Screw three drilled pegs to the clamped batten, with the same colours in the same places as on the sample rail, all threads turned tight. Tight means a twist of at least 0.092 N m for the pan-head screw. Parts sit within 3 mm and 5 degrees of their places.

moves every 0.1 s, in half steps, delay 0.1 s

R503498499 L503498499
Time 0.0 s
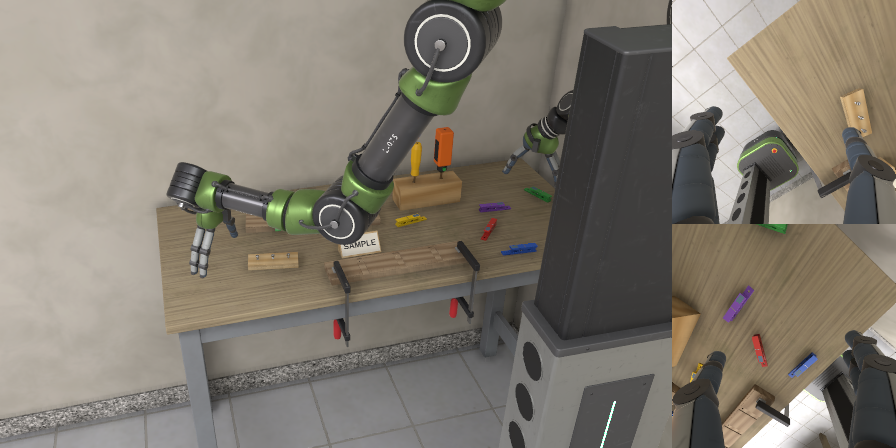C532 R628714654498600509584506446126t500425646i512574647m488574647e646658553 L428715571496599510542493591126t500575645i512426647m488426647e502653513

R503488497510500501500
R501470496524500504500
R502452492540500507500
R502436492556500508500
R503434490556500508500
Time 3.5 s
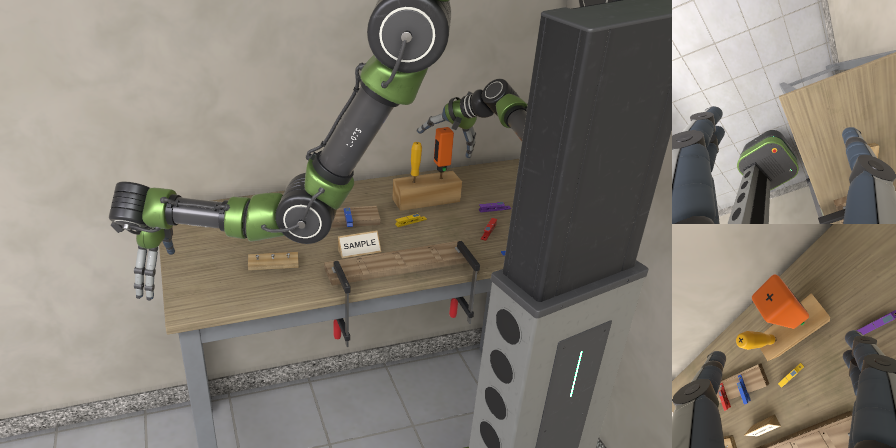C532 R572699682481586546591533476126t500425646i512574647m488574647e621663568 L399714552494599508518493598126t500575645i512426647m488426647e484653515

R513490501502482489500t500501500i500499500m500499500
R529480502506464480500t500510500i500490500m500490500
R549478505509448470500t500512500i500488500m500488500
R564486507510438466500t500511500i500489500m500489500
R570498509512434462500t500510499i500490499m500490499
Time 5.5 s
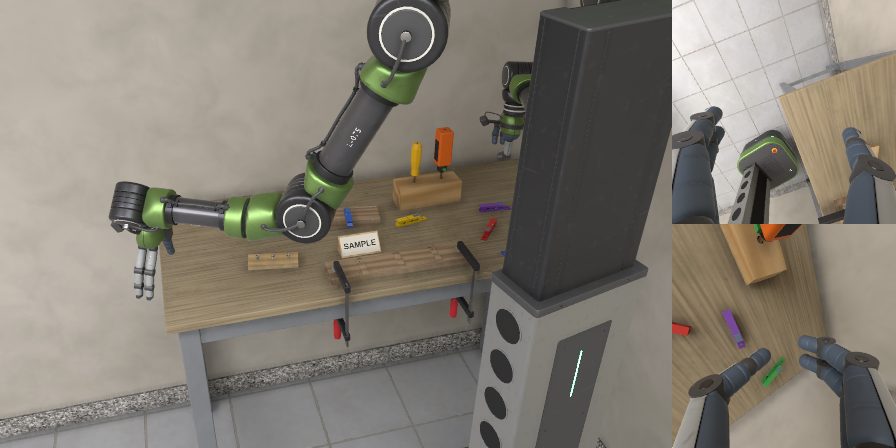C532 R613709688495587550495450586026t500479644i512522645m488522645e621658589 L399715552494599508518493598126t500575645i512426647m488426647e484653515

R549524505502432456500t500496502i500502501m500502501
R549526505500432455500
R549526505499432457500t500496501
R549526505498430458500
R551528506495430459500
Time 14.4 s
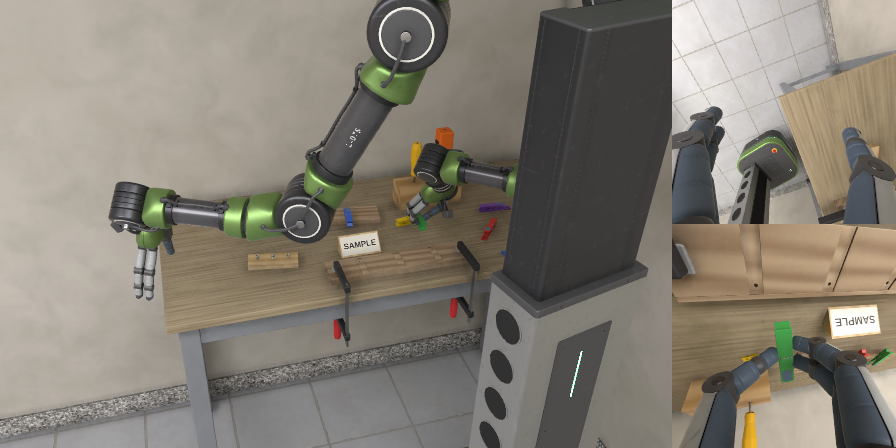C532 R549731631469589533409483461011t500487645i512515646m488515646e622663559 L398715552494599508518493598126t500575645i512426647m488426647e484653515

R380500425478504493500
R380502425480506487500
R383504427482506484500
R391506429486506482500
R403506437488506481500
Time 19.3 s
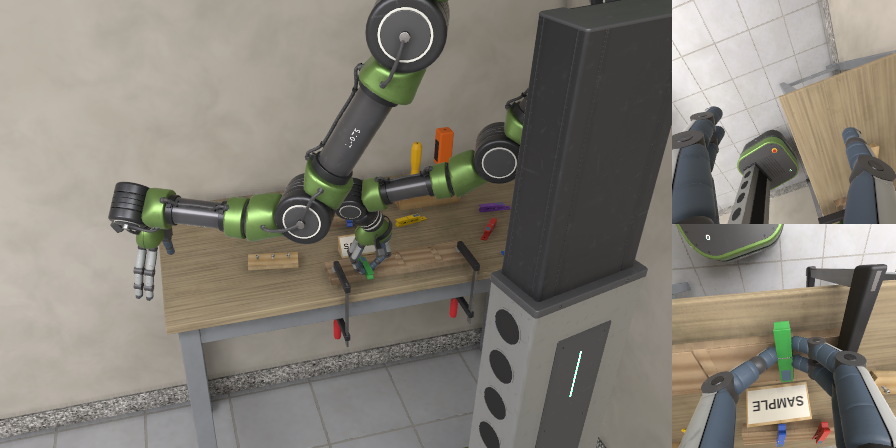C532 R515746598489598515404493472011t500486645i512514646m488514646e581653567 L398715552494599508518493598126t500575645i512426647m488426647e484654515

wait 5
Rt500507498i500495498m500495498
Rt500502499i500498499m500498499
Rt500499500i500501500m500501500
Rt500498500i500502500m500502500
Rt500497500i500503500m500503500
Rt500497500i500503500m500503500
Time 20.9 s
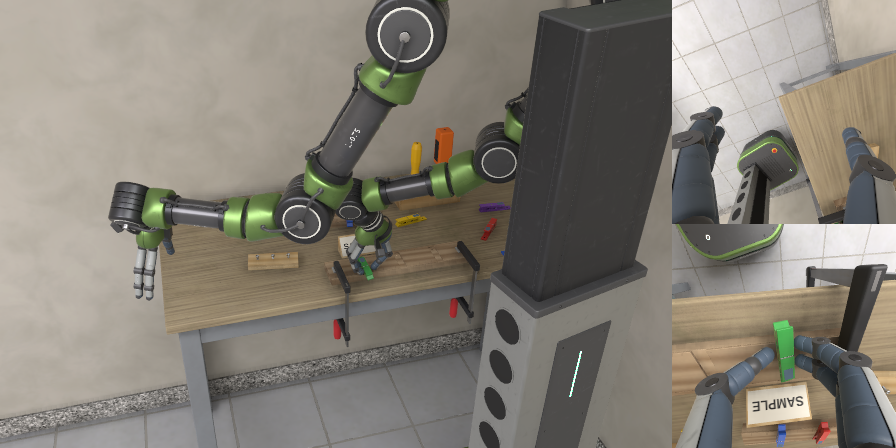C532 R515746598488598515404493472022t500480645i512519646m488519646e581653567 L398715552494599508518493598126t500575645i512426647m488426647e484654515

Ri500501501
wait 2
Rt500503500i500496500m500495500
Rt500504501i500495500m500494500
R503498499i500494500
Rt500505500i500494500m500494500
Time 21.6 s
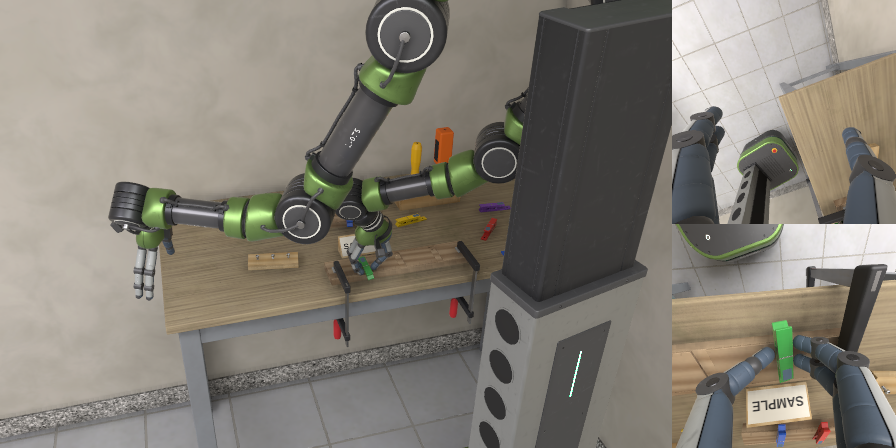C532 R515746598488598515404493472018t500482646i512517647m488516647e581653567 L398715552494599508518493598126t500575645i512426647m488426647e484654515

Rt500506500i500494500m500494500
Rt500501500i500494500m500497500
R503498499t500504498i500497498m500497498
Rt500508496i500495497m500494497
Rt500513494i500493496m500492496
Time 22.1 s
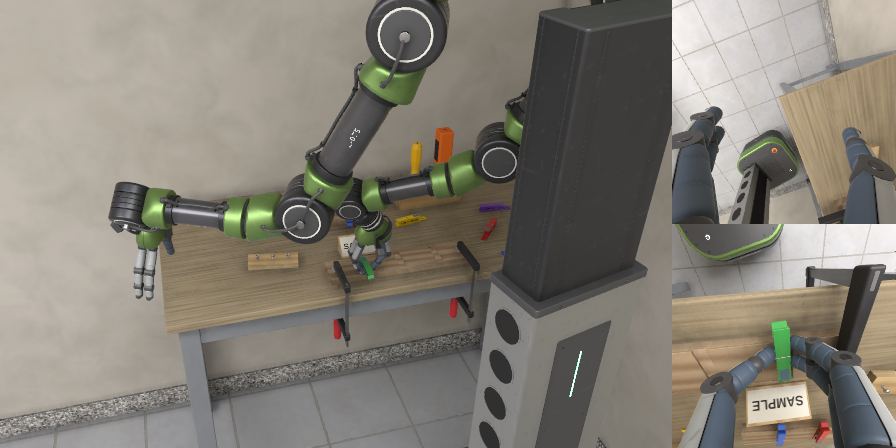C532 R515745598488598515404493472013t500483646i512513647m488513647e581653567 L398715552494599508518493598126t500575645i512426647m488426647e484654515

Rt500512495
Ri500492497m500492497
Rt500510496
R503496499
hold
hold
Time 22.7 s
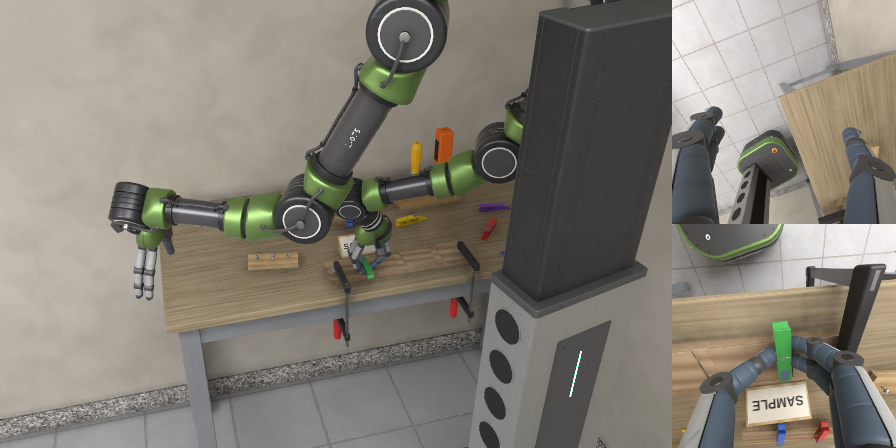C532 R515745598488598515404493472011t500485645i512513646m488513647e581653567 L398715552494599508518493598126t500575645i512426647m488426647e484654515

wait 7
R504500498497498508500
R505500496498498515500
R505500496497498517500
R504498498498498515500
R503498499
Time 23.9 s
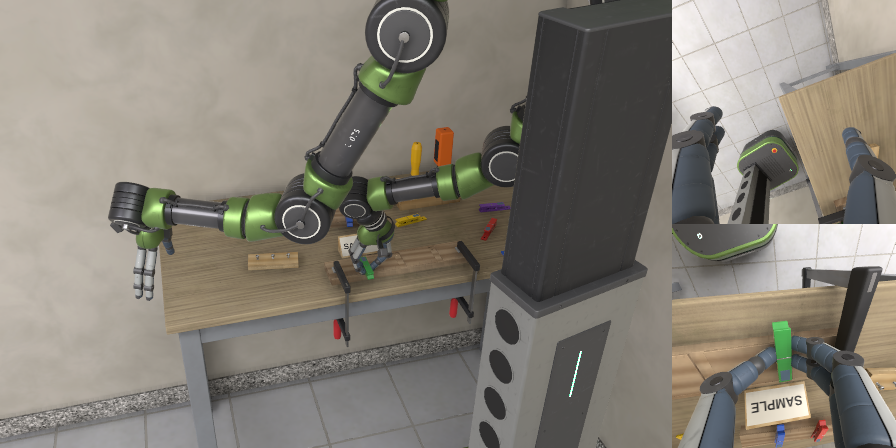C532 R515745598483597514405487471011t500485645i512513646m488513647e586655567 L398715552494599508518493598126t500575645i512426647m488426647e484654515

R502500501
R501500503
hold
R502498501
hold
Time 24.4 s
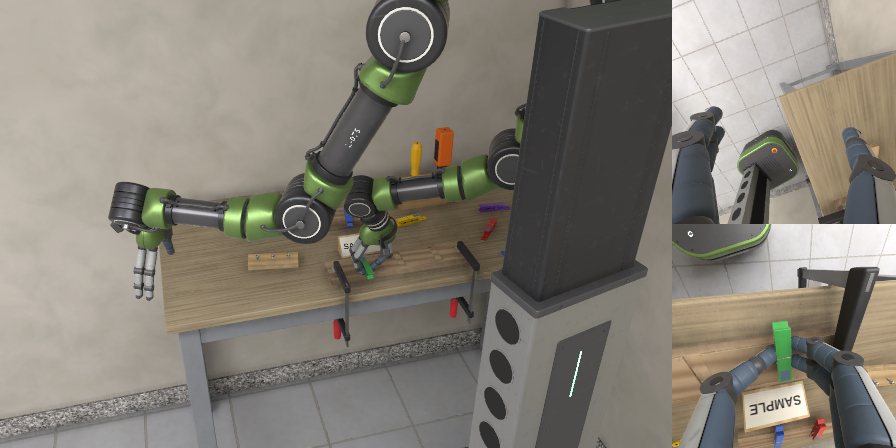C532 R515746598479597513406483471011t500485645i512513646m488513647e588656566 L398715552494599508518493598126t500575645i512426647m488426647e484653515

hold
hold
hold
Rt500505499i500496499m500495499
Rt500499500i500499500m500499500
Rt500498500i500502500m500501500
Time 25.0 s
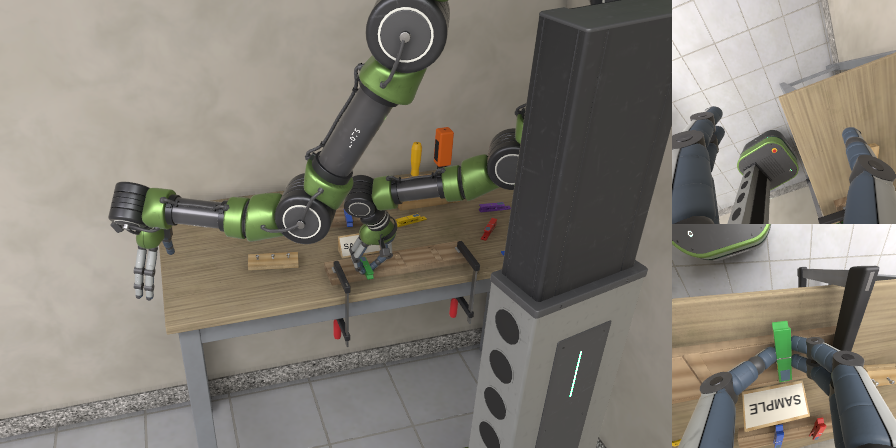C532 R515745598479597513406483471012t500484645i512514646m488513647e588656566 L398715552494599508518493598126t500575645i512426647m488426647e484653515

Rt500498500i500503500m500503500
Rt500497500i500504500m500504500
Rt500496500i500504500m500505500
hold
hold
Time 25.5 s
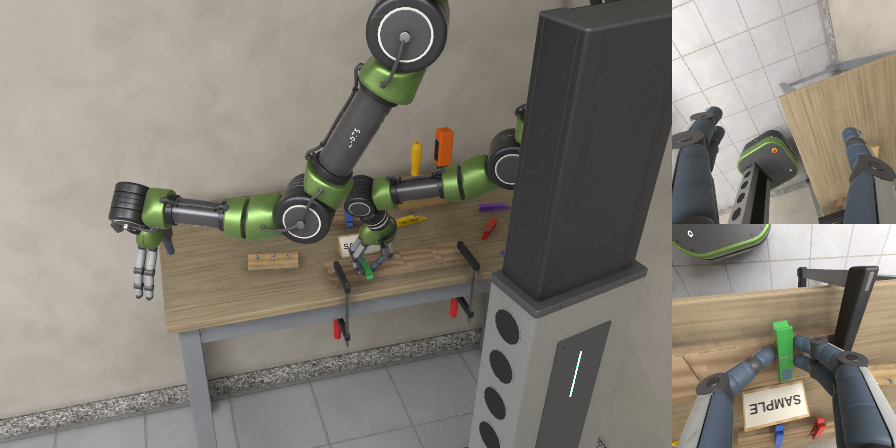C532 R515745598479597513406483471020t500480645i512518647m488518647e588656566 L398715552494599508518493598126t500575645i512426647m488426647e484653515

Rt500498500
hold
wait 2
Rt500504501i500495500m500494500
hold
R503498499t500504500i500495500m500494500
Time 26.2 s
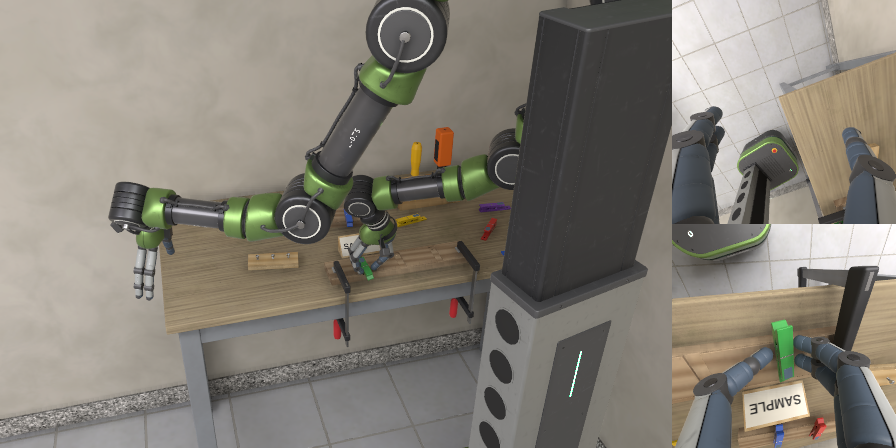C532 R515745598479597513406484471020t500480646i512517647m488517647e588656566 L398715552494599508518493598126t500575645i512426647m488426647e484653515

Rt500506500i500495500m500494500
Rt500501500i500495500m500499500
Rt500503499i500498499m500497499
Rt500506497i500496498m500494497
Rt500511495i500493496m500491496
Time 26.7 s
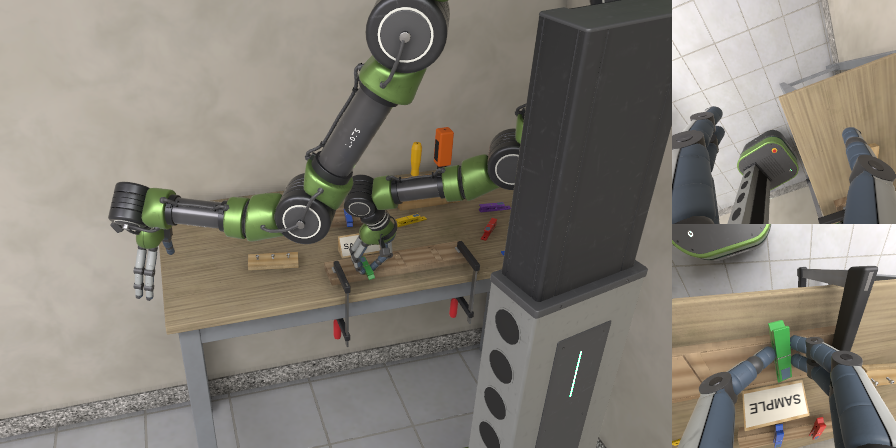C532 R515745598479597513406483471015t500482646i512514647m488514647e588656566 L398715552494599508518493598126t500575645i512426647m488426647e484653515

Rt500512495i500492497m500491496
hold
hold
R503496499
Rt500510496
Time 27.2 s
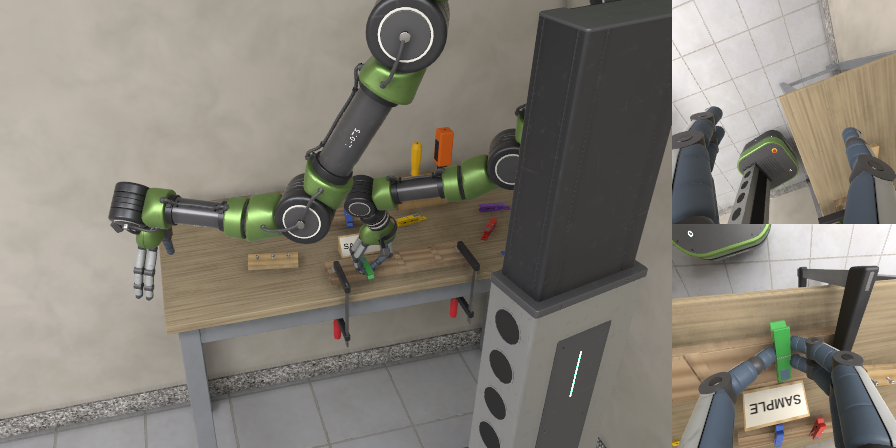C532 R515745598479597513406483471012t500484645i512513646m488513646e588656566 L398715552494599508518493598126t500575645i512426647m488426647e484653515

hold
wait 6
R504500498497500508500
R506500494496500514500
R508502495496500518500
R507502497497500517500
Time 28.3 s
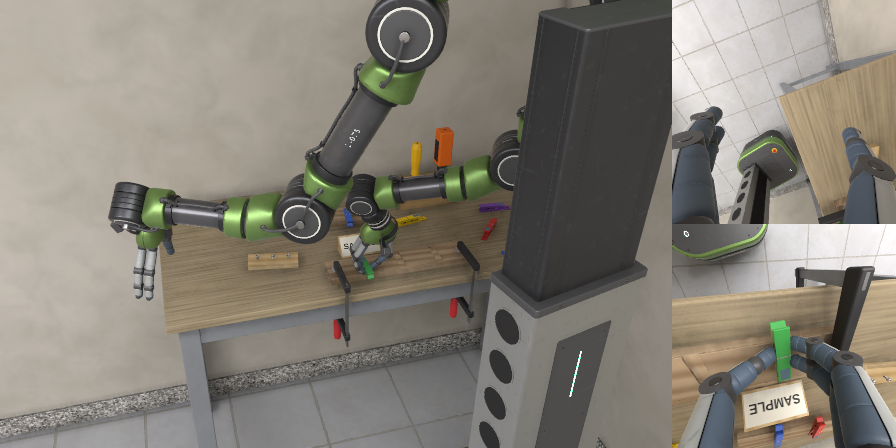C532 R515745598476596512406480471012t500484645i512513646m488513646e591657566 L398715552494599508518493598126t500575645i512426647m488426647e484653515

hold
R502500501
hold
hold
R502500501
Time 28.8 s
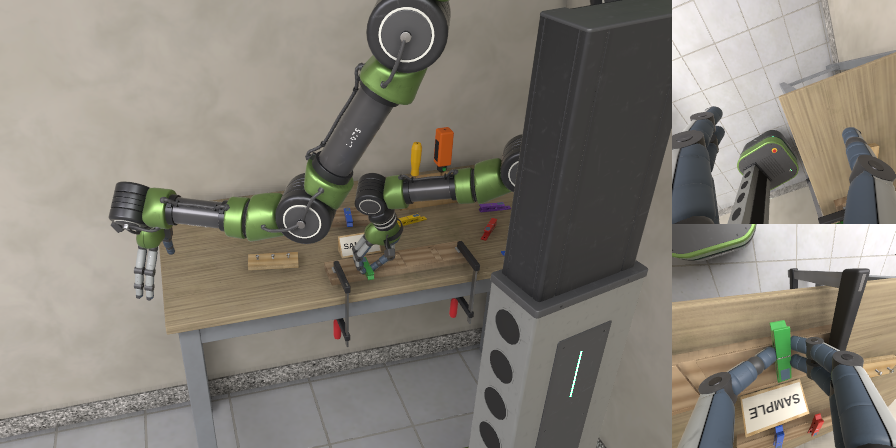C532 R515745598469594511408473471012t500484645i512513646m488513646e595659566 L399715552494599508518493598126t500575645i512426647m488426647e484653515

hold
hold
hold
hold
Rt500505499i500496499m500496499
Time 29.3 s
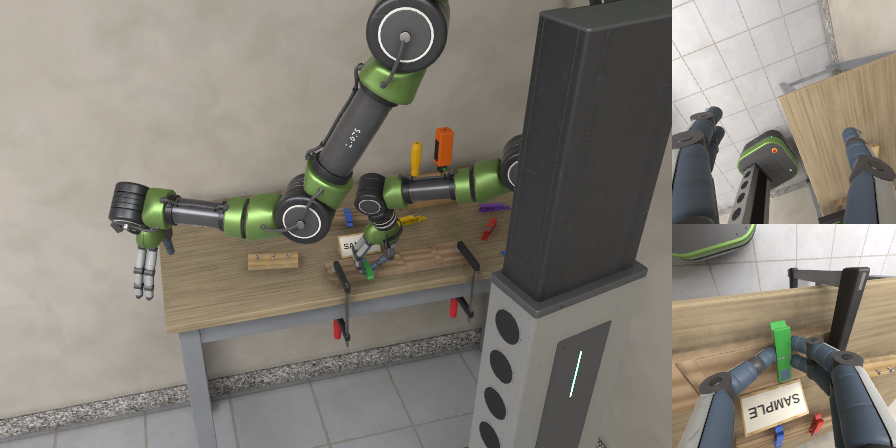C532 R515745598469594511408473471012t500484645i512513646m488513646e595659566 L398715552494599508518493598126t500575645i512426647m488426647e484653515

Rt500499500i500499500m500499500
Rt500498500i500501500m500501500
Rt500497500i500503500m500503500
Rt500496500i500504500m500504500
hold
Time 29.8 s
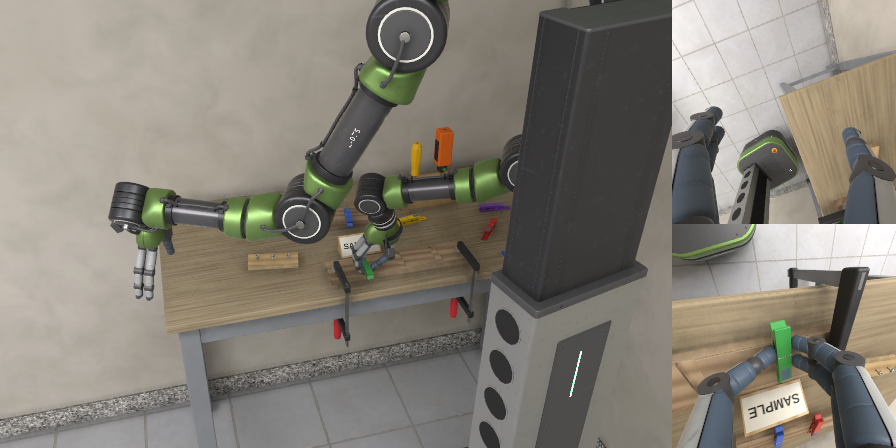C532 R515745598469594511408473471016t500483645i512516647m488516647e595658566 L398715552494599508518493598126t500575645i512426647m488426647e484653515

Rt500495501
Rt500495501
Rt500495501
Rt500495501
Rt500495501
Rt500495501
Rt500495501
Rt500495501
Rt500495501
hold
Rt500495502
R503502499502502489500
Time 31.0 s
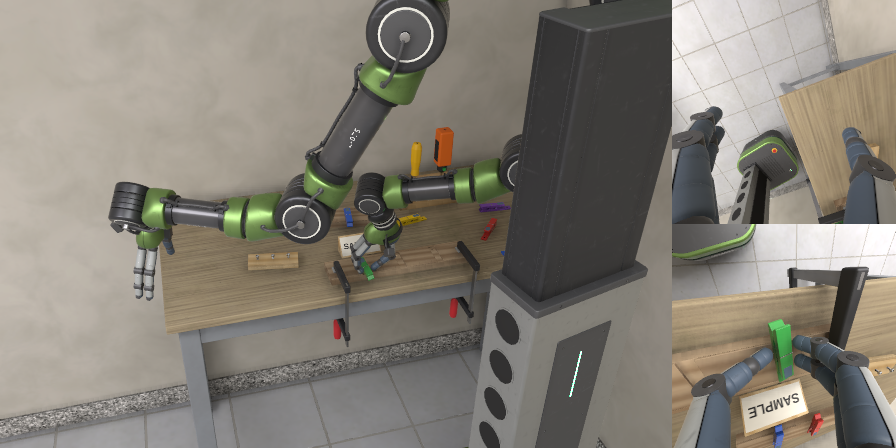C532 R515745598469594511408473471022t500479644i512518647m488518647e595658566 L398715552494599508518493598126t500575645i512426647m488426647e484653515

R499504497504504479500
R497504498506504471500
R497504498506504468500
R499502497505504473500
R499502497505504477500
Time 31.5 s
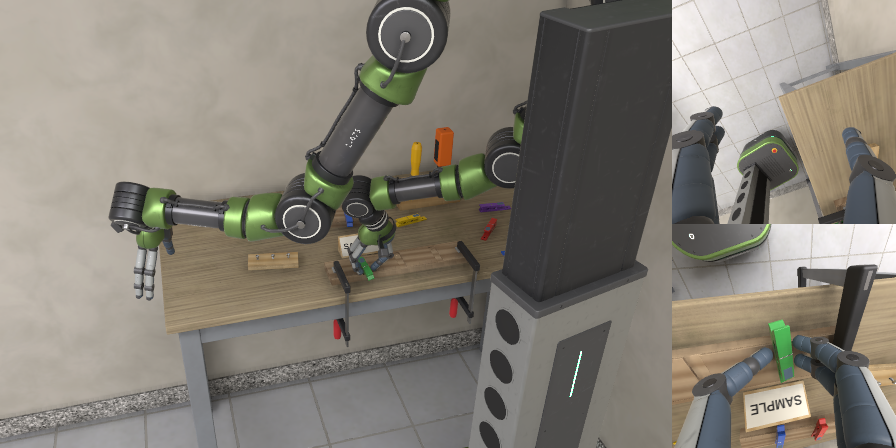C532 R514746598483597514405487473022t500479645i512518647m488518647e585654567 L398715552494599508518493598126t500575645i512426647m488426647e484653515

R502500497
hold
hold
hold
Rt500499500
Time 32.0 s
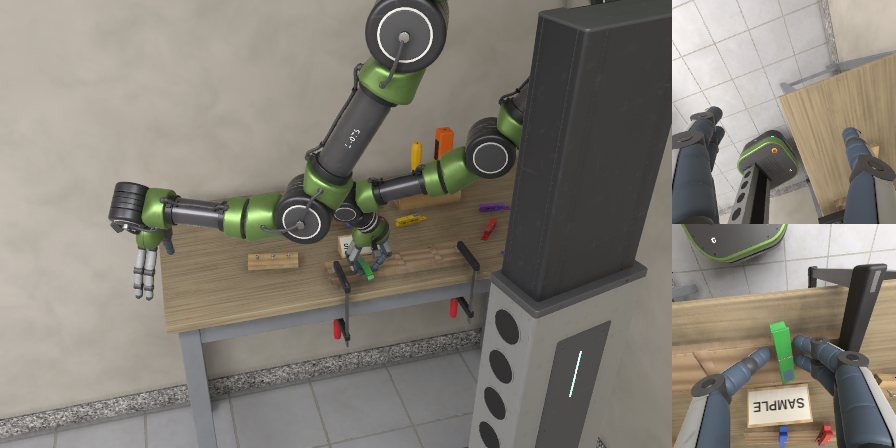C532 R514746597493598516403497474025t500476646i512518647m488518647e576650568 L398715552494599508518493598126t500575645i512426647m488426647e484654515

Rt500500499
Rt500501500
hold
Rt500502500
Rt500503499
hold
Ri500502500m500502500
hold
Rt500500501
Rt500503501i500494500m500494500
Ri500494500m500494500
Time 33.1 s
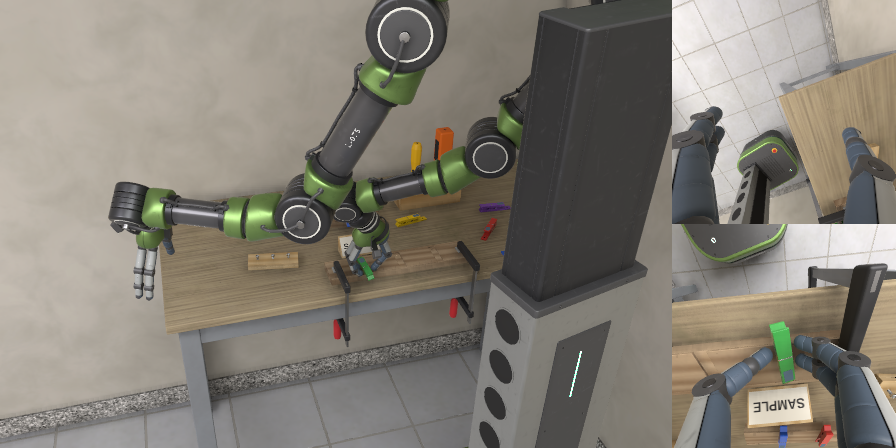C532 R514746597493598516403497474024t500479645i512520647m488520647e576650568 L398715552494599508518493598126t500575645i512426647m488426647e484654515

Rt500505500
Rt500505500i500494500m500494500
Rt500505500i500494500m500494500
Rt500500499i500497500m500499500
Rt500505498i500497498m500496498
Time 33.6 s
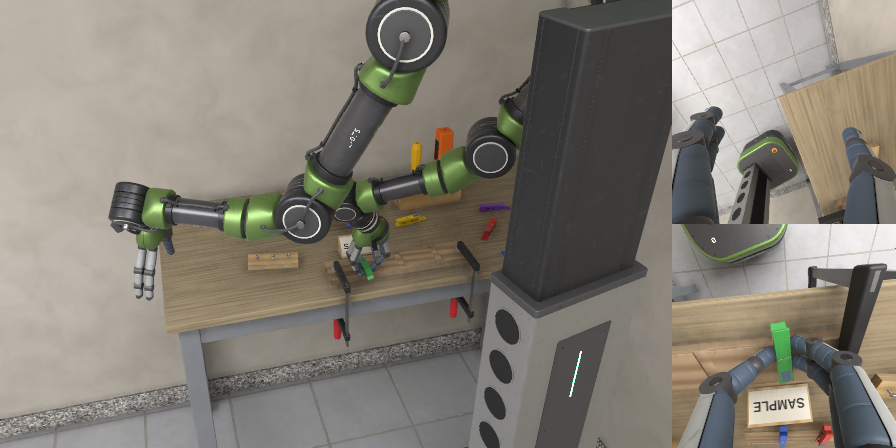C532 R514746597493598516403497474014t500483646i512513648m488514648e576650568 L398715552494599508518493598126t500575645i512426647m488426647e484654515

Rt500509496i500494496m500493496
Rt500512495i500492496m500491496
hold
Rt500511496
R503498499
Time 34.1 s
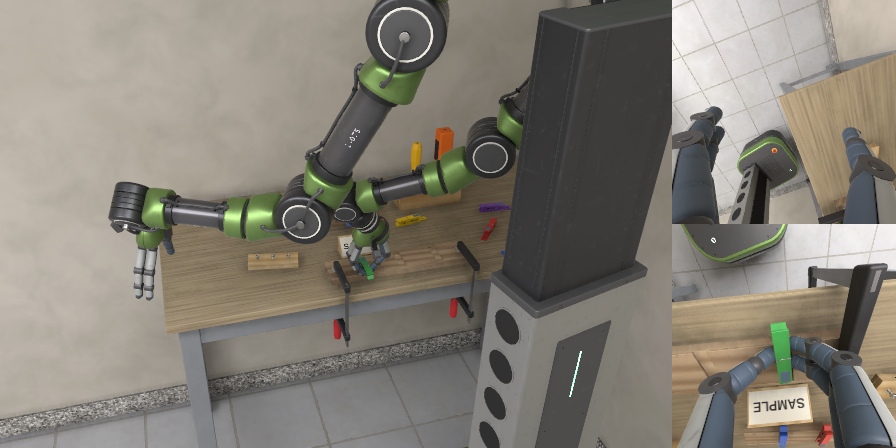C532 R514746597493598516403497474011t500484645i512512646m488512646e576650568 L398715552494599508518493598126t500575645i512426647m488426647e484654515

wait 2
R504498500497500512500
R506496499494500520500
R507496497494500520500
R504498498
R501500498
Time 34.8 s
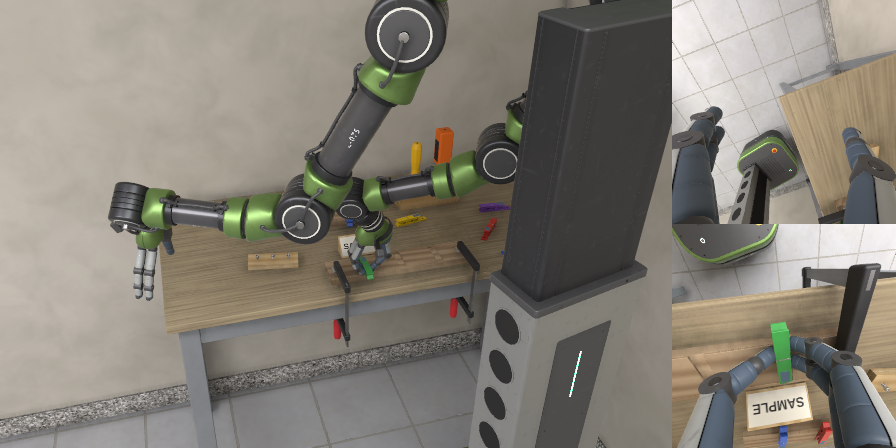C532 R514746597485598514404489475011t500484645i512512646m488512646e583654567 L398715552494599508518493598126t500575645i512426647m488426647e484654515

R499502497
R498502499
R498504499
hold
R502506501
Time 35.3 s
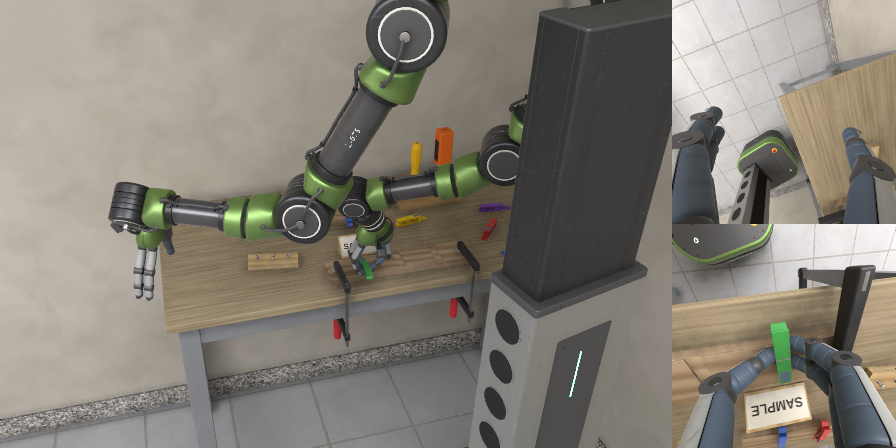C532 R514746597483598514404487475011t500484645i512512646m488512646e584654567 L398715552494599508518493598126t500575645i512426647m488426647e484653515

R502506504
hold
hold
hold
hold
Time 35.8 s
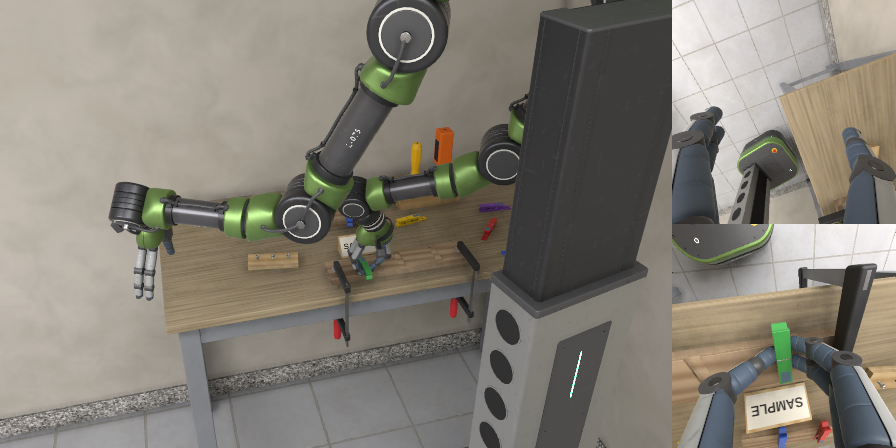C532 R514746597483598513404487475011t500484644i512512646m488513647e583654567 L399715552494599508518493598126t500575645i512426647m488426647e484653515

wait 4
R502502501
R502500501
L503498499
hold
hold
Rt500505499i500496499m500496499
R503500499t500501500i500499500m500499500
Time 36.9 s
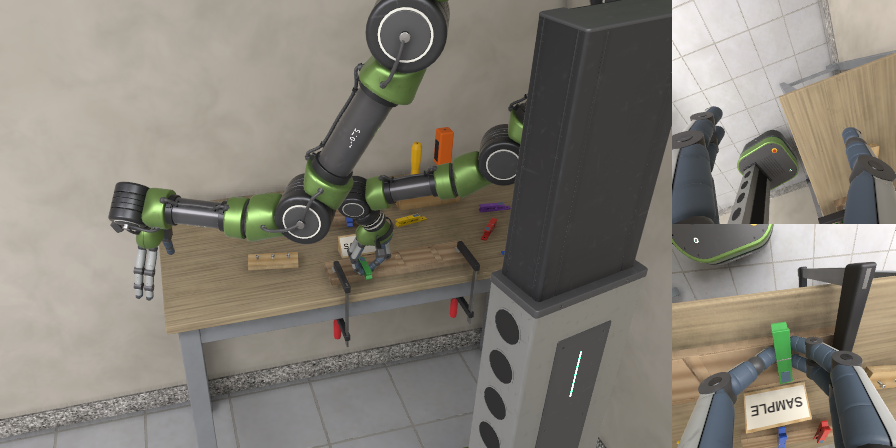C532 R514746598483598513404487475011t500484644i512512646m488513647e584654567 L398715552494599508518493598126t500575645i512426647m488426647e484654515

Rt500498500i500501500m500502500
Rt500497500i500503500m500503500
Rt500496500i500504500m500504500
Rt500496500
Rt500495500
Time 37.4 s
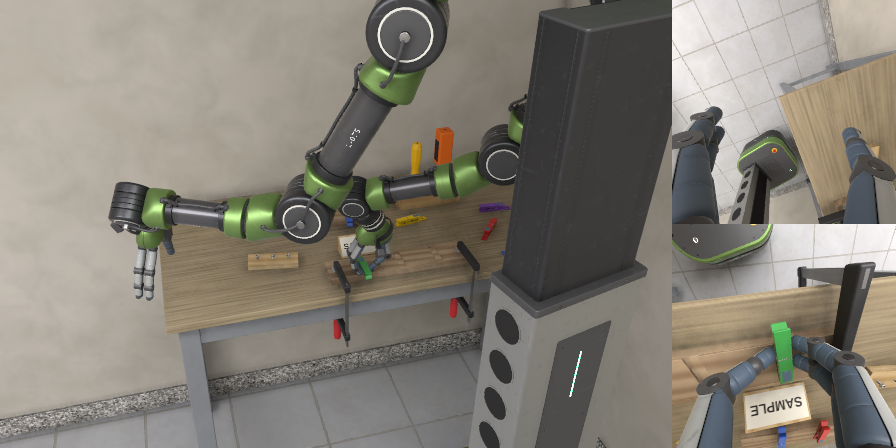C532 R514746598483598513404487475016t500483644i512515647m488516647e584654567 L398715552494599508518493598126t500575645i512426647m488426647e484654515

Rt500495500
Rt500495501
Rm500500499
Ri500500499
Rt500496501
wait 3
